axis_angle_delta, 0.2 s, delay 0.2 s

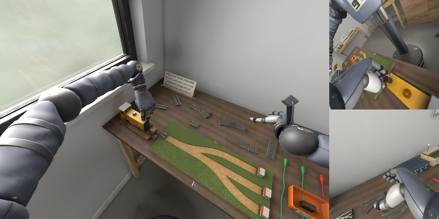R 497 -400 189, 74 20 -64, 26 -97 0, 76, tips 15 1 125, 21 92 125, 4 93 126, -12 93 121, -27 94 107. L 557 95 118, -3 -4 -100, 91 41 -4, 0, tips 9 -36 124, 25 -53 126, 5 -47 123, -10 -43 56, -22 -42 51. Base. Camera 131 -1 609, 70 0 -72, 0 -100 0

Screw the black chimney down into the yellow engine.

right position: 0.0 0.0 0.0; gripper: 7.7; thumb: 0.0 0.0 0.0; index: 0.0 0.1 0.1; middle: 0.0 0.0 0.0; ring: 0.0 -0.1 0.0; little: 0.0 0.0 0.0
left position: 0.3 0.9 0.0; rotation: 0.85 -0.50 0.16 2.9; gripper: 0.4; thumb: 0.1 0.4 0.0; index: 0.4 -0.3 -0.1; middle: 0.0 -0.5 0.0; ring: 0.0 0.1 0.0; little: 0.0 0.0 0.0
base: 0.0 0.0 0.0
